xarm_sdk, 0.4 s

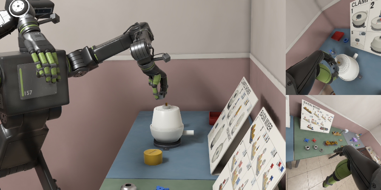R 520 -158 375, 0 0 -100, 100 0 0, 96, tips 15 -12 123, 21 106 124, 4 106 125, -13 107 122, -28 104 102. L 435 361 215, 0 0 -100, 32 -95 0, 21, tips 16 -30 123, 23 -66 125, 6 -66 125, -10 -43 56, -22 -42 51. Base. Camera 1690 -722 586, -76 61 -22, 63 78 -4
right.set_servo_cartesian([519.7, -157.9, 375.2, -179.9, 0.1, 90.0])
right.set_gripper_position(850)
right.move_thumb(15.0, -12.0, 123.1)
right.move_index(21.1, 105.6, 124.2)
right.move_middle(4.0, 106.3, 125.3)
right.move_ring(-12.5, 106.7, 121.6)
right.move_little(-28.1, 104.4, 102.2)
left.set_servo_cartesian([435.1, 361.1, 214.9, -179.7, 0.2, 18.8])
left.set_gripper_position(184)
left.move_thumb(15.9, -29.9, 123.2)
left.move_index(23.2, -65.8, 124.9)
left.move_middle(6.3, -65.7, 124.7)
left.move_ring(-10.1, -42.9, 55.8)
left.move_little(-22.0, -41.9, 50.7)
base.move(0.0, 0.0, 0.0)

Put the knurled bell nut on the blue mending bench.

right.set_servo_cartesian([519.9, -159.2, 374.9, -179.9, 0.0, 90.0])
left.set_servo_cartesian([431.3, 261.1, 180.6, -180.0, 0.4, -13.4])
left.set_gripper_position(54)
left.move_thumb(17.2, -50.4, 116.2)
left.move_index(21.9, -55.5, 121.9)
left.move_middle(6.1, -55.1, 120.1)
left.move_ring(-10.0, -42.5, 55.9)
left.move_little(-21.5, -41.6, 50.8)
